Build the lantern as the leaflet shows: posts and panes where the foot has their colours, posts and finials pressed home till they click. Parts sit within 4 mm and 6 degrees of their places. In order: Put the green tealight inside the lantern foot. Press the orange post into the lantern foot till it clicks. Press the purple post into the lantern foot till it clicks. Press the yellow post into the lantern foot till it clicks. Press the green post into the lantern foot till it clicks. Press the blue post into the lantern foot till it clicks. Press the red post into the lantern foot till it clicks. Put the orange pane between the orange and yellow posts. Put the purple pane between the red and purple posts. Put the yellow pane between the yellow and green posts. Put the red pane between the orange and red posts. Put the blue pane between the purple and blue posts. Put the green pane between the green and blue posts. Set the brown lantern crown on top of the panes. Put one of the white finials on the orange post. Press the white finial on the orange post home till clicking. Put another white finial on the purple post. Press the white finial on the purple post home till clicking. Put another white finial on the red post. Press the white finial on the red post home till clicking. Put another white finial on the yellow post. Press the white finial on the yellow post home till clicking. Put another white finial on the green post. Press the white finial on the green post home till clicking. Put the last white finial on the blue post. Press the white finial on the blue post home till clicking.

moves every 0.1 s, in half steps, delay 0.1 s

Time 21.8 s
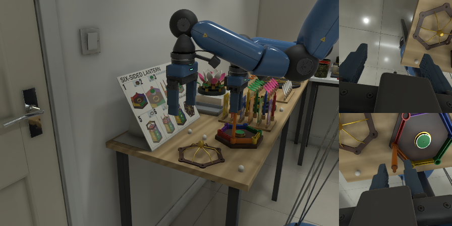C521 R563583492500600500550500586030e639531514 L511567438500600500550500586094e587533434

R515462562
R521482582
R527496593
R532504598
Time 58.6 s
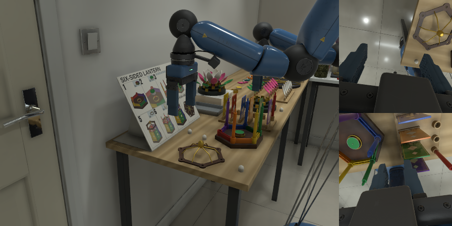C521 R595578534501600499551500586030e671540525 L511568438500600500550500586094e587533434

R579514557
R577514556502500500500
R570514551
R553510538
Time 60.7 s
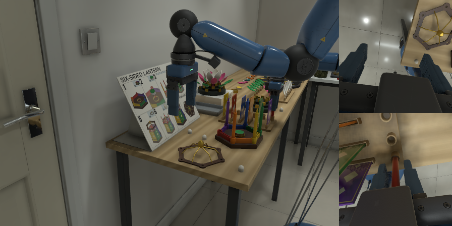C521 R621607553500600500551500586030e692539518 L511568438500600500550500586094e587533434

R500500500500498500470
hold
hold
hold
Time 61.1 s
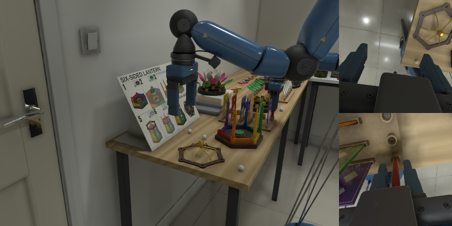C521 R620607553500600500550500587014e692539518 L511568438500600500550500586094e587533434

hold
hold
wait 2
R500484500
R500464500
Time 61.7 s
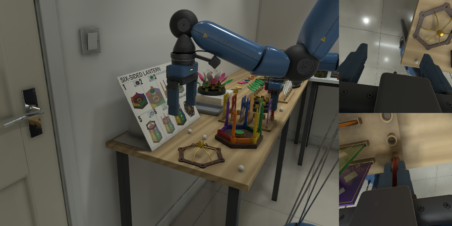C521 R620605553500600500550500587011e692539518 L511568438500600500550500586094e587533434

R500436498
R497416496
R490412492500500502500
R480416484
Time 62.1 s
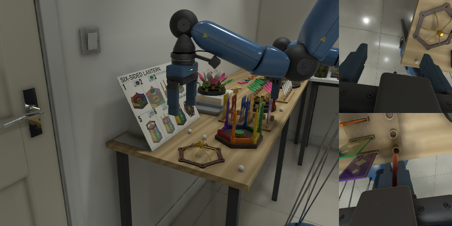C521 R619589552499600500550500587011e692539518 L511568438500600500550500586094e587533434

R469426476503500504500
R455436468504500507500
R443446459502500510500
R433454450500500510500
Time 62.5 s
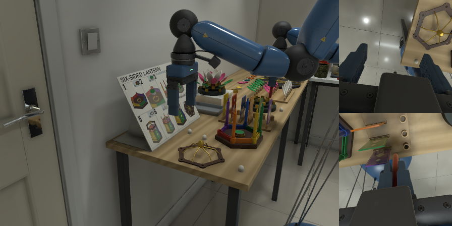C521 R612576547495600503550500587011e689540521 L511568438500600500550500586094e587533434

R424466446498500509500
R419474445497500507500
R416480446497500505500
R415482444
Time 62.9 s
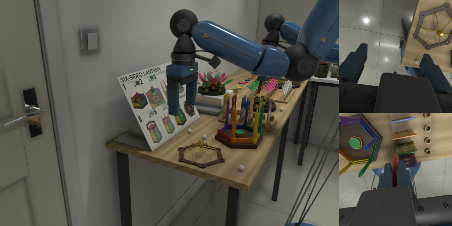C521 R595569535489599502550503587011e677541525 L511568438500600500550500586094e587533434

R415482444496500503500
R413482444
R413486444498500500500
R416494446498500498500
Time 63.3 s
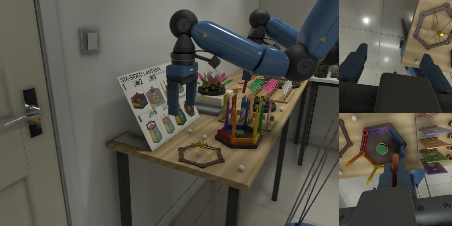C521 R574565521489599501550505586011e654537524 L511568438500600500550500586094e587533434

R423506450497500496500
R430518455498500492500
R437536462500500490500
R447554468500500490500
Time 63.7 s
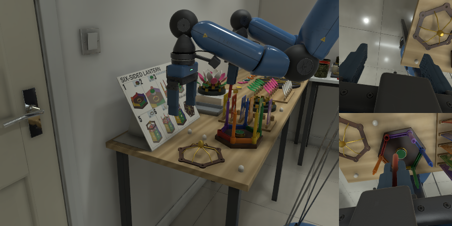C521 R558569511495600500550503586011e637531520 L511568438500600500550500586094e587533434

R463570481500500492500
R480582490501498494500
R493592497
R500592500
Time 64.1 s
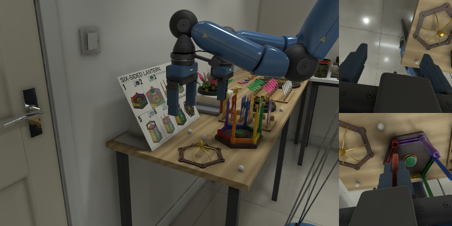C521 R552584507500600501550499587011e631527518 L511568438500600500550500586094e587533434

R502574502
R502548502
R500522502
hold
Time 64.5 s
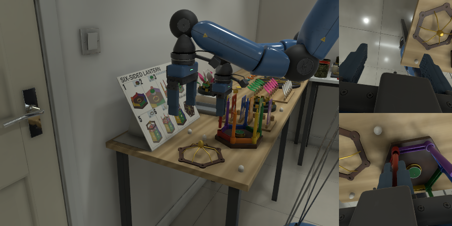C521 R552598508500600500550500587011e630527518 L511568438500600500550500586094e587533434

hold
hold
R502510502500502500500
R502520502
R500526500
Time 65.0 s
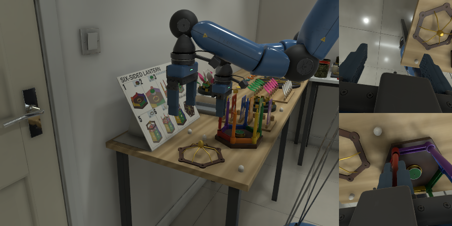C521 R552599508500600500550500586011e630527518 L511568438500600500550500586094e587533434

R500528500
R500530500
R500528500
R502526500
